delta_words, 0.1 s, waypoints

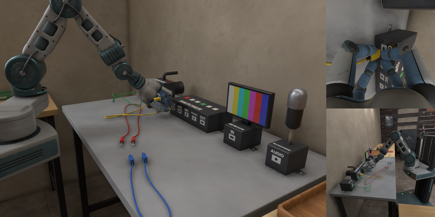R 14 334 1074, 66 66 37, 76 -55 -35, 20, tips 0 -25 157, 14 0 153, 0 14 152, -24 0 157. Base. Camera 391, 0 31 95, 100 0 0

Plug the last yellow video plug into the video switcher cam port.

R right 8 up 1 away 4 tipaway 0 close 16t500508497i500500500m500500500r511501496 B500500499
